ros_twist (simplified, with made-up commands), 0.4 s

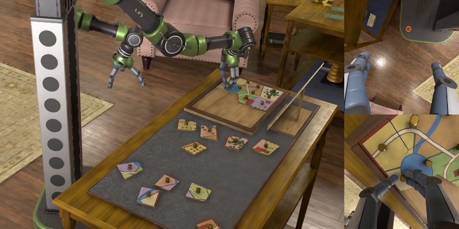R 567 129 835, 0 0 -100, 56 -83 0, 14, tips 0 -16 145, 12 13 146, -12 16 146. L 128 221 738, 16 0 -99, -99 0 -16, 126, tips 0 75 145, 12 -74 147, -12 -74 147. Base. Camera 345 -1796 1826, 0 85 -52, 100 4 6

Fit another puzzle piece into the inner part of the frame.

right_twist: {linear: {x: -0.015, y: -0.022, z: 0.072}, angular: {x: 0.00, y: 0.00, z: -0.07}}
right_gripper: {position: 0.014}
right_thumb: {thumb_x: 0.000, thumb_y: 0.004, thumb_z: 0.000}
right_index: {index_x: 0.000, index_y: 0.005, index_z: 0.000}
right_middle: {middle_x: 0.000, middle_y: 0.000, middle_z: 0.000}
left_twist: {linear: {x: 0.000, y: 0.000, z: 0.000}, angular: {x: 0.00, y: 0.00, z: 0.00}}
left_gripper: {position: 0.126}
left_thumb: {thumb_x: 0.000, thumb_y: 0.000, thumb_z: 0.000}
left_index: {index_x: 0.000, index_y: 0.000, index_z: 0.000}
left_middle: {middle_x: 0.000, middle_y: 0.000, middle_z: 0.000}
cmd_vel: {linear: {x: 0.000, y: 0.000}, angular: {z: 0.000}}
